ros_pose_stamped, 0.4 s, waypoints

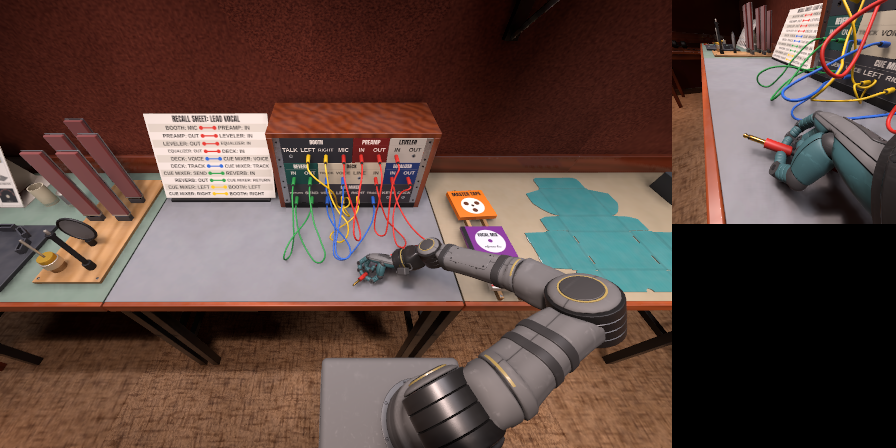R 416 74 9, -39 50 -78, 78 62 0, 0, tips 15 32 90, 16 51 91, 5 38 53. Base. Head 0 49. Camera 18 158 710, 66 0 -75, 0 -100 0
pose: {position: {x: 0.4155, y: 0.0744, z: 0.0087}, orientation: {x: -0.411, y: -0.848, z: -0.147, w: 0.301}}
gripper: {position: 0.0002}
thumb: {thumb_x: 0.0154, thumb_y: 0.0316, thumb_z: 0.0897}
index: {index_x: 0.0161, index_y: 0.0509, index_z: 0.0909}
middle: {middle_x: 0.0055, middle_y: 0.0378, middle_z: 0.0531}
base: {forward: 0.0000, left: 0.0000, turn_left: 0.000}
head: {pan: -0.001, tilt: 0.851}

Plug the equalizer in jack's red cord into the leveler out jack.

pose: {position: {x: 0.4325, y: 0.0533, z: 0.0784}, orientation: {x: -0.539, y: -0.779, z: -0.142, w: 0.286}}
gripper: {position: 0.0006}
thumb: {thumb_x: 0.0156, thumb_y: 0.0352, thumb_z: 0.0880}
index: {index_x: 0.0160, index_y: 0.0463, index_z: 0.0892}
middle: {middle_x: 0.0055, middle_y: 0.0382, middle_z: 0.0527}
